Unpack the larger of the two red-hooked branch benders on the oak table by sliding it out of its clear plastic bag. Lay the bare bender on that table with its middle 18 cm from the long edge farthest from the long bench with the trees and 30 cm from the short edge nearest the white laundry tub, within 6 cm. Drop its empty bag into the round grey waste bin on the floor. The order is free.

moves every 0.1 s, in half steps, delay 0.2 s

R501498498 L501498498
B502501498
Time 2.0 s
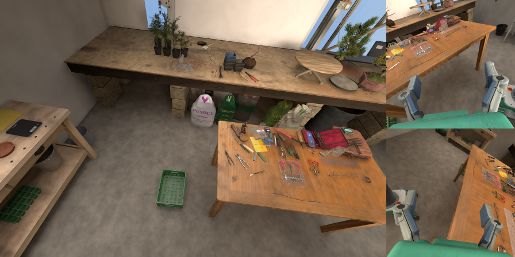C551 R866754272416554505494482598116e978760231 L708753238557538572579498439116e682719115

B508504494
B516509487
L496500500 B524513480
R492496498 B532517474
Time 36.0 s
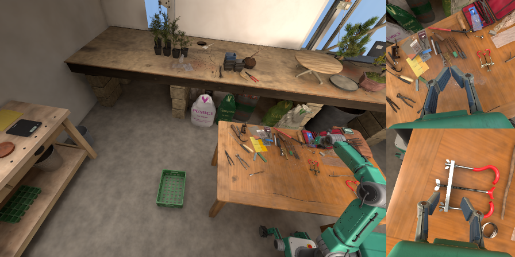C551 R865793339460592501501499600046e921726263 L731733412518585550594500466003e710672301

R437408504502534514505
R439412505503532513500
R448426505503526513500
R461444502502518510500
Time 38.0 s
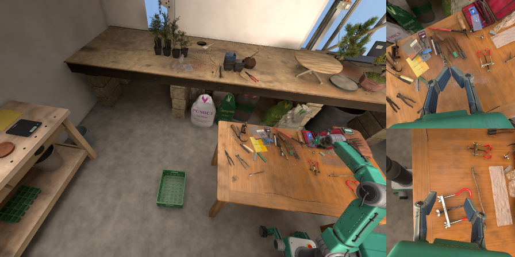C551 R846764341450585520537500593059e918715259 L731733412518585550594500466003e710672301

B498506500
B495513501
R492494498 B492521502
B489529502
B487536502
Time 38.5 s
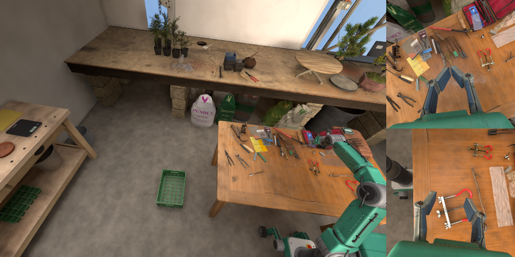C551 R844765341450584520537501593059e915715259 L730733411517585550594501466003e707672301

R491494500501500498500 B485542503
B482547503
B480552503
R498496495 B478557504
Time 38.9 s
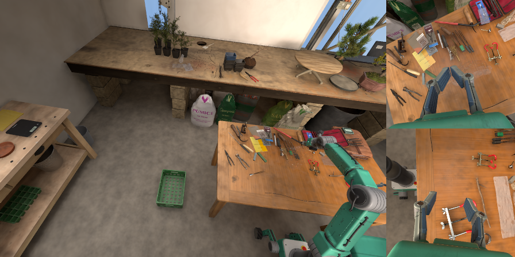C551 R827764338450585519536500593059e900714257 L713733408517585550594500467003e691672297

B477561504
B476564504
B475566505
B474569505
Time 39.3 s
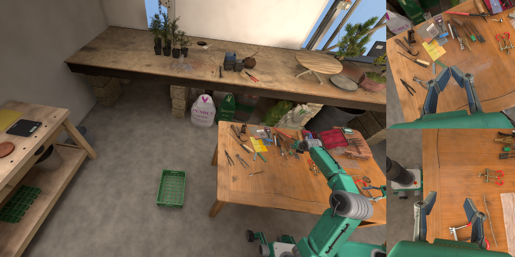C551 R802764333450585519535500593059e875714252 L687733401517585550595500468003e666672291

B473571505
B474571505
B474569505
B474568505
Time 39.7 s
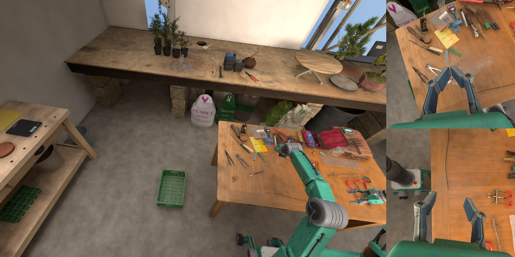C551 R771764326450585518534500594059e846715247 L655733394516585550595500469003e636672283

B475566504
B477563504
B478559504
B479554504
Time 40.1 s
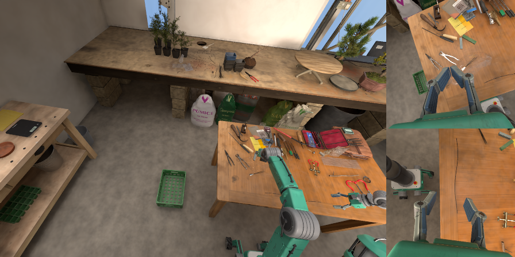C551 R740764320450585517533500594059e816715241 L623733385516585551596500470003e607672274

R501498498 B481550504
B483544503
B486538502
B488531502
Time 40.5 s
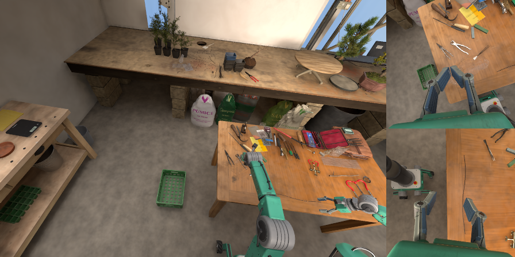C551 R715764314450585517532500595059e792715236 L597733378515585551596500472003e582672267

B491525502
B493518502
B496510501
B499504500
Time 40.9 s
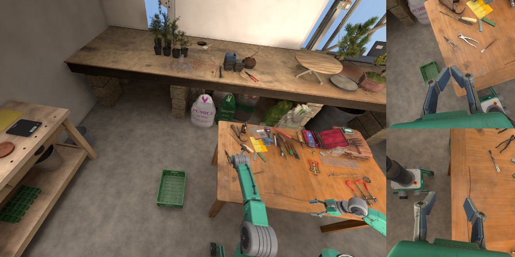C551 R700764310450585517531500595059e778715233 L581734374515585551596500472003e568672262

B501503500
B501506500
B501511500
B502516500
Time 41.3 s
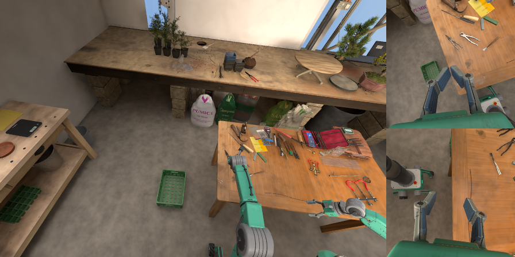C551 R697764310449585517531500595059e775716232 L579733373515585551596500472003e565672261

B502520500
B503524500
B503528500
B504531500
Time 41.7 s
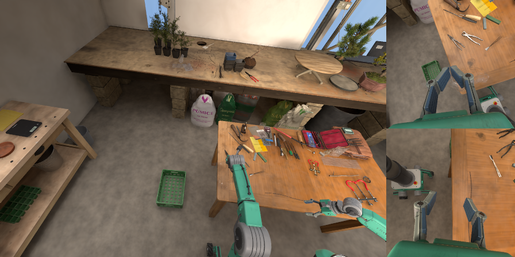C551 R692764311449585516531500595059e769715234 L574733374514585551596500472003e558672262

B504534500
B505538500
B505542500
B505546500
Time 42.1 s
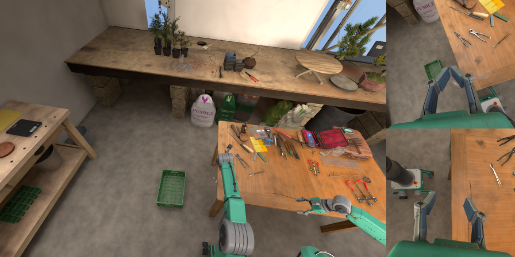C551 R679764313449585516531500595059e756715236 L560733376515585551596500472003e545672265

B505549500
B506553500
B506556500
B507559500
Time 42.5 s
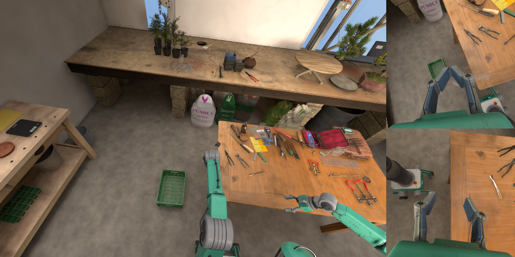C551 R661764317449585516531500595059e738715240 L542733380514585551596500472003e527672268

B507561501
B507563501
B507566500
B508568500
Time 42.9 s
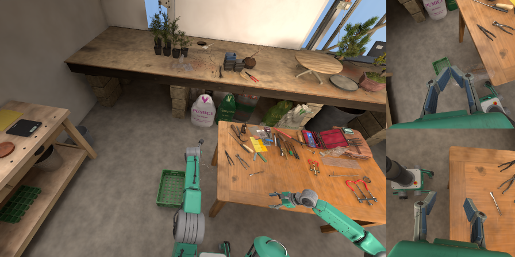C551 R636764321449585516531500595059e714715244 L517733384515585551596500473003e503672273

B509570500
B509572500
B508574500
B508575501
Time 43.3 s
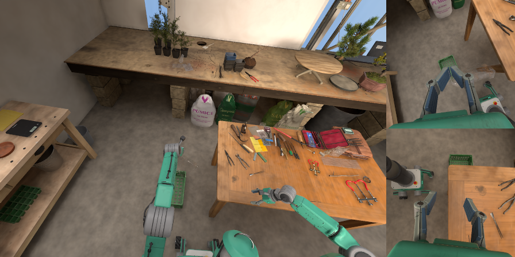C551 R608764326449585516531500595059e686715250 L490733389514585551596500473003e475672278

B509576501
B509577500
B509578500
B509578500
